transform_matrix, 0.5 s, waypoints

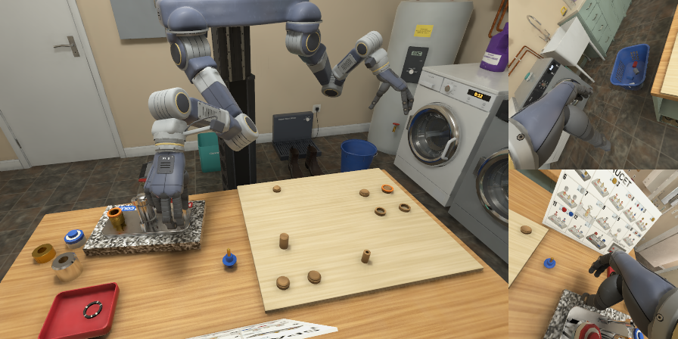R 526 -379 130, 0 1 -100, 89 -45 -1, 43, tips 15 18 125, 24 76 126, 6 76 126, -10 40 66, -21 40 59. L 348 424 169, 0 0 -100, -80 -60 0, 96, tips 15 12 123, 21 -106 124, 4 -106 125, -13 -107 122, -28 -104 102. Base. Camera 1005 -417 539, -76 34 -55, 42 91 -2
right matrix: 0.452 0.892 0.000 0.526 0.892 -0.452 0.015 -0.379 0.013 -0.007 -1.000 0.130; gripper: 0.043; thumb: 0.015 0.018 0.125; index: 0.024 0.076 0.126; middle: 0.006 0.076 0.126; ring: -0.010 0.040 0.066; little: -0.021 0.040 0.059
left matrix: 0.604 -0.797 -0.002 0.348 -0.797 -0.604 0.000 0.424 -0.001 0.002 -1.000 0.169; gripper: 0.096; thumb: 0.015 0.012 0.123; index: 0.021 -0.106 0.124; middle: 0.004 -0.106 0.125; ring: -0.013 -0.107 0.122; little: -0.028 -0.104 0.102
base: 0.000 0.000 0.000

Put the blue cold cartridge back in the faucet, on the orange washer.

right matrix: 0.445 0.896 0.001 0.602 0.896 -0.445 0.002 -0.304 0.002 0.000 -1.000 0.081; thumb: 0.016 0.018 0.125; middle: 0.006 0.075 0.125; ring: -0.010 0.040 0.065
left matrix: 0.604 -0.797 -0.002 0.348 -0.797 -0.604 -0.001 0.424 0.000 0.002 -1.000 0.168
